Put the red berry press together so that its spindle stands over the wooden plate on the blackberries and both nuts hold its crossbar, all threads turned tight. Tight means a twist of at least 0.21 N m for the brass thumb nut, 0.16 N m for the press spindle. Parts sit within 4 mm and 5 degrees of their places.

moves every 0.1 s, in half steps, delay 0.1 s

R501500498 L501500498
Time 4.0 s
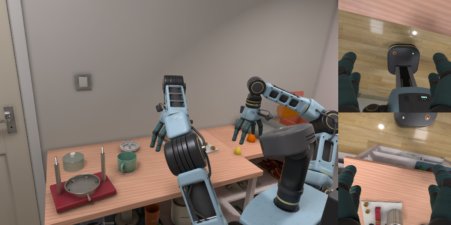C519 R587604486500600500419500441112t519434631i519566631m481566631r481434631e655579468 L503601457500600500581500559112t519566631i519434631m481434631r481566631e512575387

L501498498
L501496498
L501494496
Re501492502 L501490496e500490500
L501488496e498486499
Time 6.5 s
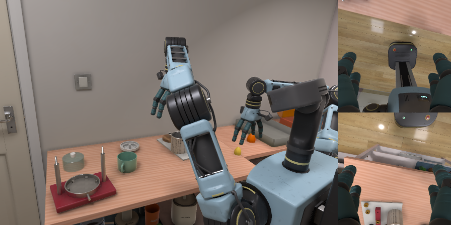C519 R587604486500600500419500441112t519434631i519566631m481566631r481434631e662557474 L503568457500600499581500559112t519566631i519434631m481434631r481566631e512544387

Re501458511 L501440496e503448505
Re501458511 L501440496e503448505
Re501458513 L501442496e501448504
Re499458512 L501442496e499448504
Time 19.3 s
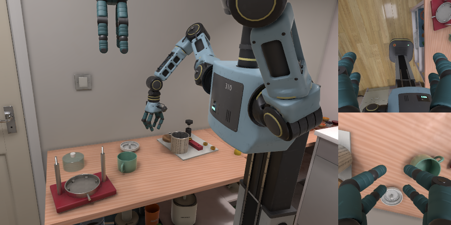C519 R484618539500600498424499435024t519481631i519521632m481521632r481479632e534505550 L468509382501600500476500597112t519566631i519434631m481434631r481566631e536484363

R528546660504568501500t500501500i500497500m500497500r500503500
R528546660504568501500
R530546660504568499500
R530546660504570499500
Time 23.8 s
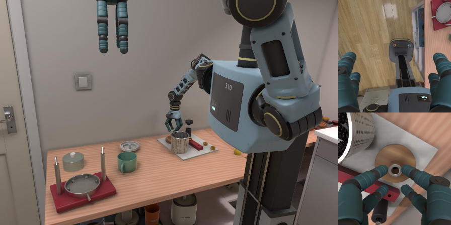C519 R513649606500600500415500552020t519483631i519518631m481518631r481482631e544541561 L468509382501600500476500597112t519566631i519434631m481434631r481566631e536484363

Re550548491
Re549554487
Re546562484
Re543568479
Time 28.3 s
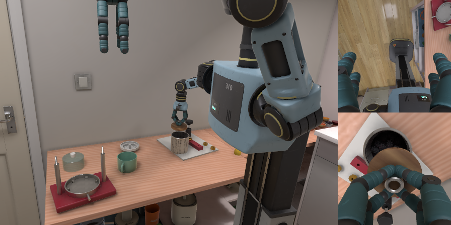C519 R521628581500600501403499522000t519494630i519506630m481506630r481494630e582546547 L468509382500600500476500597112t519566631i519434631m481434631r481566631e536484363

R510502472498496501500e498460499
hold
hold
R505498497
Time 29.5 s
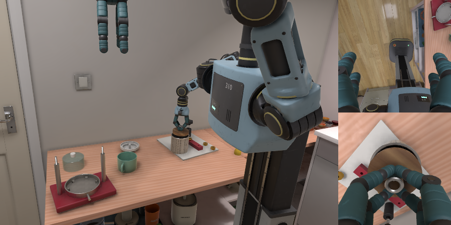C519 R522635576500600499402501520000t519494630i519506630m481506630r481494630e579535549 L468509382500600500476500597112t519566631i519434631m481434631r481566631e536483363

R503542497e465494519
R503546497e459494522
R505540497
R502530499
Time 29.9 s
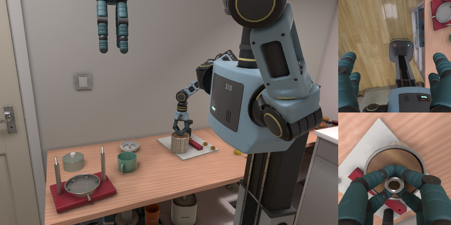C519 R522642576500600499402501520000t519494630i519506630m481506630r481494630e573534552 L468509382500600500476500597112t519566631i519434631m481434631r481566631e536484363

R502516499
hold
hold
hold
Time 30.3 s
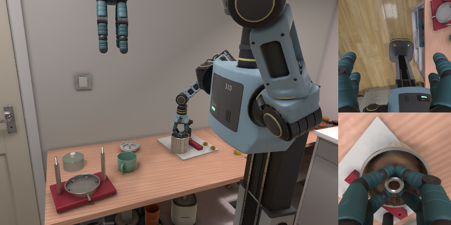C519 R522646576500600499402501520000t519494630i519506630m481506630r481494630e570535554 L468509382501600500476500597112t519566631i519434631m481434631r481566631e536484363

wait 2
Rt499504498i500492496m500492496r500508496
Rt499493500i500504499m500504499r500495499
Rt499480501i500519501m500519501r500481501
Rt500482501i500523501m500523501r500476501
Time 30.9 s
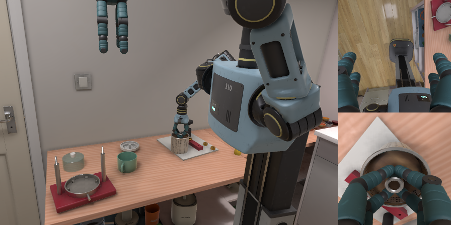C519 R522646576500600499402500520000t519491630i519507630m481508630r481493630e570535554 L468509382501600500476500597112t519566631i519434631m481434631r481566631e536484363

Rt500481500i500523501m500521501r500478501
Rt500490500i500512500m500511500r500488500
Rt500495500i500505500
Rr500499500
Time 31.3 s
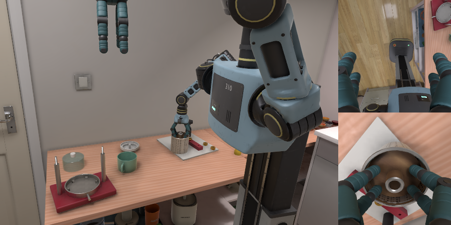C519 R522645576500600499402500520044t519470631i519530631m481529631r481470631e570535554 L468509382501600500476500597112t519566631i519434631m481434631r481566631e536484363

R502494499
R502488499
R502476499
R501464498e499470496
R501460498e497464495
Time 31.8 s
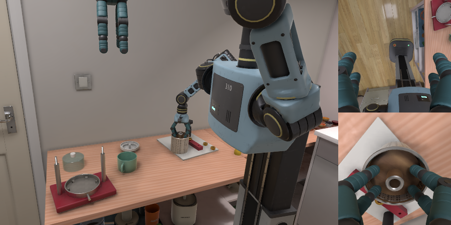C519 R522644576500600499402500520044t519470631i519531631m481530631r481470631e571534553 L468509382501600500476500597112t519566631i519434631m481434631r481566631e536484363

R502466499
R502476501
hold
hold
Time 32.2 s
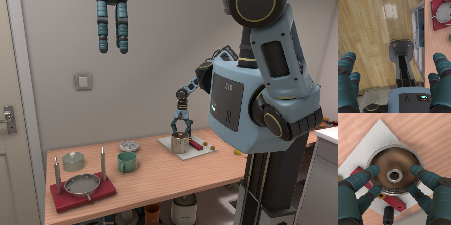C519 R522638576500600500402500520044t519470631i519531631m481530631r481470631e571529552 L468509382501600500476500597112t519566631i519434631m481434631r481566631e536484363

hold
hold
Rt500488500i500511500m500512500r500489500
Rt500476500i500523500m500524500r500477500
Rt500466500i500534500m500534500r500466500
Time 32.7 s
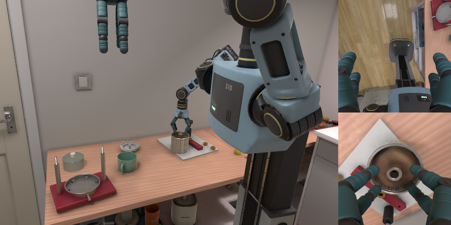C519 R522638576500600499402500520048t519468631i519532631m481531631r481468631e571529552 L468509382501600500476500597112t519566631i519434631m481434631r481566631e536484363

R503496497t500476500i500527500r500473500
Rt500486499i500517499m500517499r500483499
R502498499
R501508498
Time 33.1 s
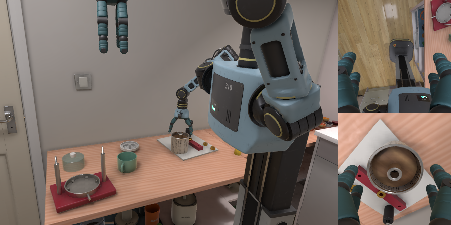C519 R522637576500600499402500520112t519436632i519564632m481564631r481436632e571528552 L468509382501600500476500597112t519566631i519434631m481434631r481566631e536484363

R501518498
R501532498
R502538501
R502538501
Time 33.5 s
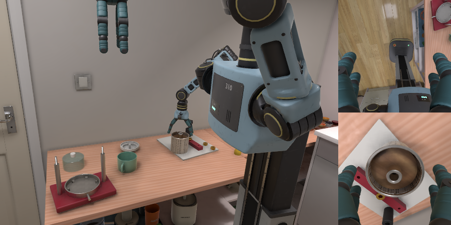C519 R522640576500600499402500520112t519434631i519566631m481566631r481434631e570530553 L468509382500600500476500597112t519566631i519434631m481434631r481566631e536484363

R502530499
R501518498501500502500
hold
hold
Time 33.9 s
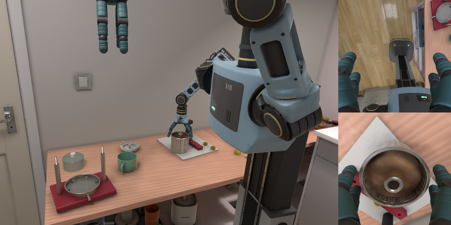C519 R522646576500600499402500519112t519434631i519566631m481566631r481434631e567532555 L468509382501600500476500597112t519566631i519434631m481434631r481566631e536484363

hold
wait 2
Rt500505500i500495500m500495500r500505500
hold
Rm500495500
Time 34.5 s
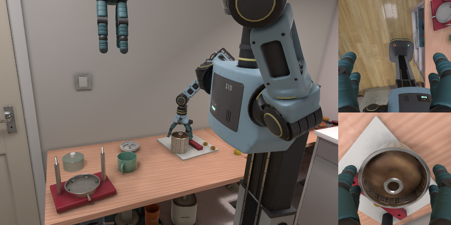C519 R522646576500600500402500520112t519435631i519565631m481565631r481435631e567533555 L468509382501600500476500597112t519566631i519434631m481434631r481566631e536484363

Rt500504500i500496500m500496500r500504500
Rt500504500i500496500m500496500r500504500
Rt500504500i500496500m500496500r500504500
Rt500500499i500496500m500496500r500504500
Rt500498500i500499500m500501500r500499500
Rt500510502i500486503m500486503r500515503
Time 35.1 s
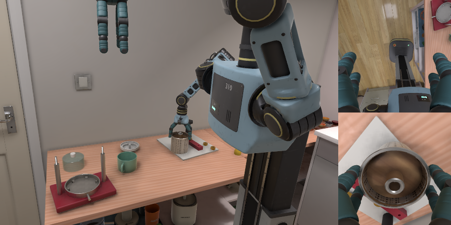C519 R522646576500600500402500520100t519442631i519558631m481558631r481442631e567533555 L468509382501600500476500597112t519566631i519434631m481434631r481566631e536484363

Rt500522502i500470502m500469502r500532502
Rt500530501i500457498m500456498r500545498
Ri500457498r500544498
Ri500457497m500457497
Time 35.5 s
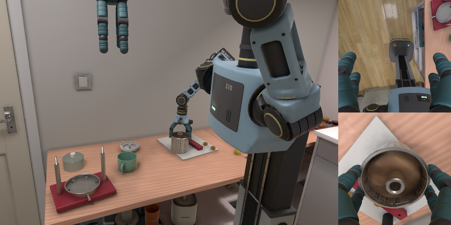C519 R522646576499600500402500520094t519445632i519555632m481555632r481444632e567533555 L468509382500600500476500597112t519566631i519434631m481434631r481566631e536484363

hold
hold
hold
hold
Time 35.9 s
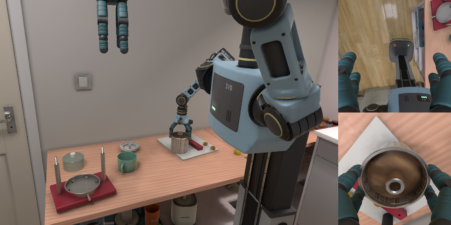C519 R522646576499600500402500520094t519445632i519555632m481555632r481445632e567533555 L468509382500600500476500597112t519566631i519434631m481434631r481566631e536484363

hold
hold
hold
hold
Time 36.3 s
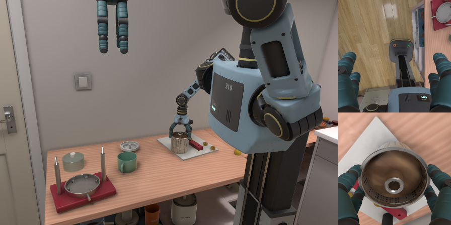C519 R522646576499600500402500520094t519445632i519555632m481555632r481445632e567533555 L468509382501600500476500597112t519566631i519434631m481434631r481566631e536484363

hold
R502492499
R502482499
R499460496500498500500
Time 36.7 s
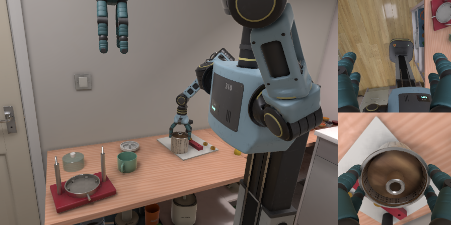C519 R522646576500600500402500520094t519445632i519555632m481555632r481445632e567533555 L468509382501600500476500597112t519566631i519434631m481434631r481566631e536484363

R493432490500494500500i501458498r501543498
R476414475500490500500
R452406455500486500500e510464486
R425408435500482500500e493476496
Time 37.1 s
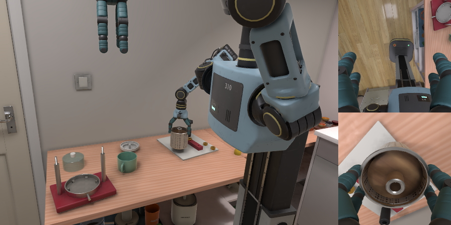C519 R520636574500600500401500516094t519445632i519555632m481555632r481445632e570528553 L468509382501600500476500597112t519566631i519434631m481434631r481566631e536484363

R406424421500482500500e475488507
R396440412500482500500e455504519
R393450409499482502500
R391452407499480502500
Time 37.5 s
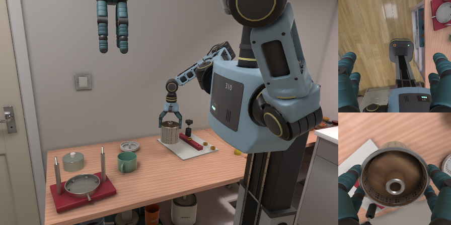C519 R504624562501600500400501506094t519445632i519555632m481555632r481445632e567524553 L468509382500600500476500597112t519566631i519434631m481434631r481566631e536484363

R393450407499480502500
R393450407499480502500
R393450407499482502500e408542524
R393452407499482502500
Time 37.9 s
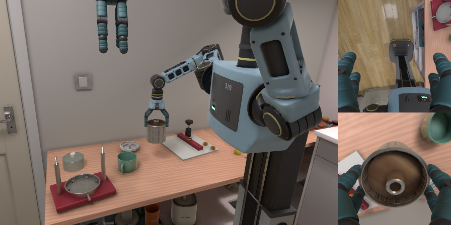C519 R485616547501600500400501494094t519445632i519555632m481555632r481445632e555527558 L468509382500600500476500597112t519566631i519434631m481434631r481566631e536484363

R393450409499482502500i501458498m501458498r501543498
R393450409499482502500i501458498m501458498r501543498
R393450407499482502500i501458498m501458498r501542498
R393450407499480502500i501458498m501458498r501542498
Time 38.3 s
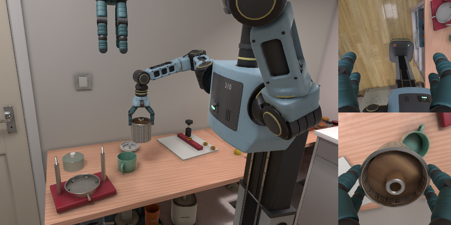C519 R466609532501600500401501484094t519445632i519555632m481555632r481445632e538535560 L468509382500600500476500597112t519566631i519434631m481434631r481566631e536483362

R393450407499480502500i501458498m501458498r501542498
R393450407499480502500i501458498m501458498r501543498
R393450407499482502500i501458498m501458498r501543498
R394450406499482502500i502458498m501458498r501542498
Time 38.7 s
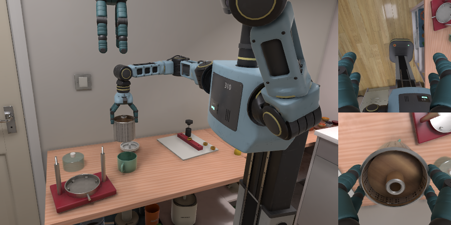C519 R448602517501600500404501473094t519445632i519555632m481555632r481445632e516543556 L468509382500600500476500597112t519566631i519434631m481434631r481566631e536483362

R396450406499482502500t498527501i502458498m502458498r502542498
R396454404499480504500i502458498m502458498r502542498e388514410
R400458399501480504500i502458498m502458498r502543498e392504397
R406468392501480504500i502458498m502458498r502542498e402496389
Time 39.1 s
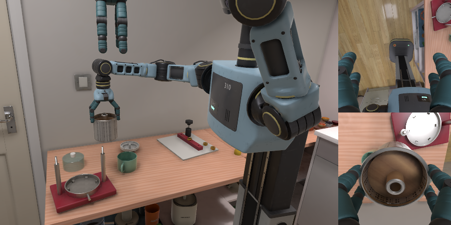C519 R429595501501600499407501463094t519445632i519555632m481555632r481445632e496548544 L468509382500600500476500597112t519566631i519434631m481434631r481566631e537483362

R417480383501480502500i502458498m502458498r502542498e413496380
R433494383501480502500i502458498m502458498r502542498e431494385
R456510392501482502500i502458498m502458498r502542498
R475516412501486504500i502458498m502458498r502542498
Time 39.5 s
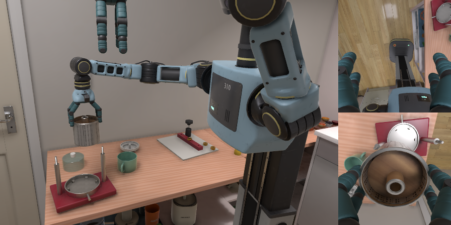C519 R415592482502600500412501452094t519445632i519555632m481555632r481445632e481548525 L468509382501600500476500597112t519566631i519434631m481434631r481566631e537483362

R491516437499490504500i502458498m502458498r502542498
R500510465499494504500i502458498m502458498r502542498
R504504485i502458498m502458498r502542498
Ri502458498m502458498r502542498
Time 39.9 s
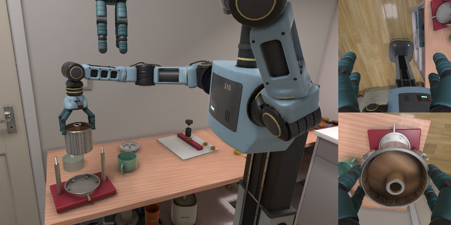C519 R412596472500600500415500447094t519445632i519555632m481555632r481445632e476549515 L468509382501600500476500597112t519566631i519434631m481434631r481566631e537483363

Ri502458498m502458498r502542498
Ri502458498m502458498r502542498
Ri502458498m502458498r502542498
R505496497i502458498m502458498r502542498
R504504499500504500500i502458498m502458498r502542498
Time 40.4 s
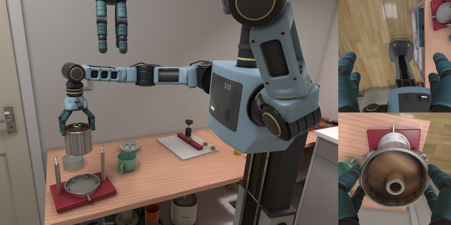C519 R412596472500600500415500447094t519445632i519555632m481555632r481445632e476549515 L468509382501600500476500597112t519566631i519434631m481434631r481566631e537483363

R504516499500512500500i502458498m502458498r502542498
R504542499500526500500i502458498m502458498r502542498
R504568499500540500500i502458498m502458498r502542498
R506598500500556500500i502458498m502458498r502542498
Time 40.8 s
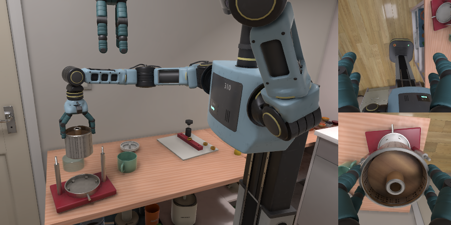C519 R412601472500600500411500455094t519445632i519555632m481555632r481445632e476550515 L468509382501600500476500597112t519566631i519434631m481434631r481566631e537483363

R506616500500566500500i502458498m502458498r502542498
R509622498500570500500i502458498m502458498r502542498
R507618498501564502500i502458498m502458498r502542498e504546478
R507600498501544502500i502458498m502458498r502542498e503538476
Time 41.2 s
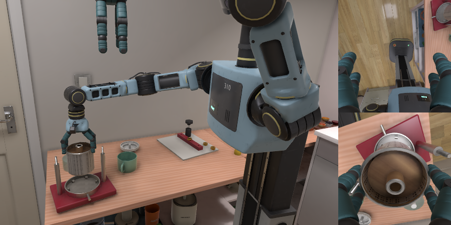C519 R413621472501600500400501490094t519445632i519555632m481555632r481445632e477559513 L468509382501600500476500597112t519566631i519434631m481434631r481566631e537483363

R506582500i502458498m502458498r502542498e502530478
R505558497500508500500i502458498m502458498r502542498e501522475
R504542499i502458498m502458498r502542498e500516479
R505528497i502458498m502458498r502542498
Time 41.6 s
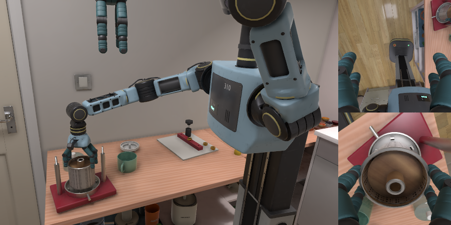C519 R413636472500600500400500505094t519445632i519555632m481555632r481445632e478564510 L468509382501600500476500597112t519566631i519434631m481434631r481566631e537483363

R504522499i502458498m502458498r502542498
Ri502458498m502458498r502542498
R504502499i502458498m502458498r502542498
Ri502458498m502458498r502542498
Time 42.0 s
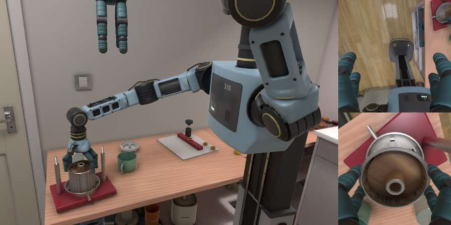C519 R413640472500600500400500505094t519445632i519555632m481555632r481445632e478566508 L468509382501600500476500597112t519566631i519434631m481434631r481566631e537483363

Ri502458498m502458498r502542498
Ri502458498m502458498r502542498
Ri502458498m502458498r502542498
R502498499t499514502i501479502m501479502r501522502
Rt500501500i500501500m500501500r500501500
Rt500498500i500502500m500502500r500498500
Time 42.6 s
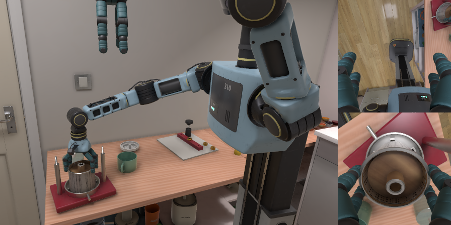C519 R413640472500600500400500505095t519445632i519555632m481556632r481444632e478566508 L468509382501600500476500597112t519566631i519434631m481434631r481566631e537484363

Rt500496500i500503500m500503500r500496500
Rt500491500i500507500m500507500r500492500
Rt500491500i500508500m500508500r500492500
hold
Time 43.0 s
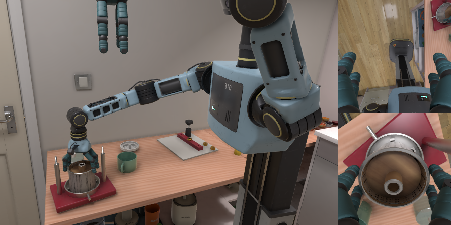C519 R413640472500600500400500505108t519437631i519561632m481562632r481438632e478566508 L468509382501600500476500597112t519566631i519434631m481434631r481566631e536484363

Rt500498500
hold
R504496501t500501500r500501500
Rr500501500
hold
R504490499
R504480499
